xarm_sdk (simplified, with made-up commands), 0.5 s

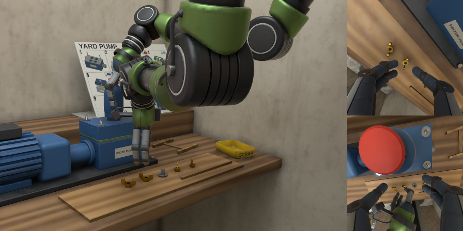R 606 -2 204, 0 0 -100, -5 -100 0, 72, tips 0 -46 146, 12 43 147, -12 43 147. L 495 26 75, 0 0 -100, 66 -75 0, 29, tips 0 24 146, 12 -23 147, -12 -23 146. Base. Camera -199 574 375, 71 -67 -21, -68 -73 3
right.set_servo_cartesian([606.1, -2.1, 204.1, -179.7, -0.3, -2.9])
right.set_gripper_position(487)
right.move_thumb(0.0, -46.1, 145.6)
right.move_index(11.5, 43.3, 146.8)
right.move_middle(-11.5, 43.2, 146.9)
left.set_servo_cartesian([494.5, 26.1, 75.3, -179.7, 0.1, 41.0])
left.set_gripper_position(199)
left.move_thumb(0.0, 23.9, 145.8)
left.move_index(11.5, -22.6, 146.8)
left.move_middle(-11.5, -22.8, 146.4)
base.move(0.0, 0.0, 0.0)

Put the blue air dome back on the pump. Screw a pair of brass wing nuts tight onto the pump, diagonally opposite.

right.set_servo_cartesian([568.9, -8.8, 199.9, -179.8, 0.0, -7.6])
right.set_gripper_position(484)
right.move_thumb(0.0, -45.3, 145.6)
right.move_index(11.5, 43.6, 146.8)
right.move_middle(-11.5, 43.6, 146.9)
left.set_servo_cartesian([490.0, 16.3, 56.3, -180.2, -0.3, 40.1])
left.set_gripper_position(198)
left.move_thumb(0.0, 23.9, 145.7)
left.move_index(11.5, -23.6, 146.8)
left.move_middle(-11.5, -22.9, 146.4)
